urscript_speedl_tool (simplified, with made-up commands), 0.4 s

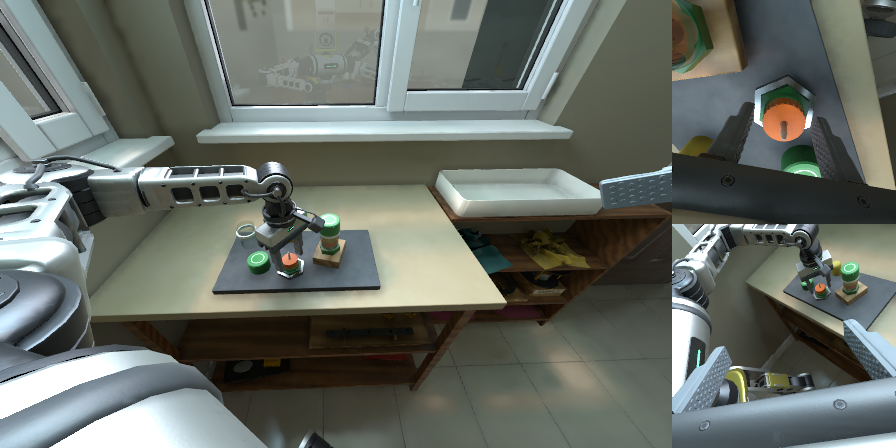R 170 71 89, -74 52 42, 58 19 79, 110. L -114 412 375, 1 100 0, -57 0 -82, 56. Camera 469, 0 63 78, 100 0 0

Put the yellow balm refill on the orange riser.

right: speedl(in_tool([0.000, 0.000, 0.000, 0.00, 0.00, 0.00]), a=5)
right: rq_move(0)
left: speedl(in_tool([-0.007, -0.012, -0.083, 0.09, 0.13, -0.53]), a=5)
left: rq_move(125)
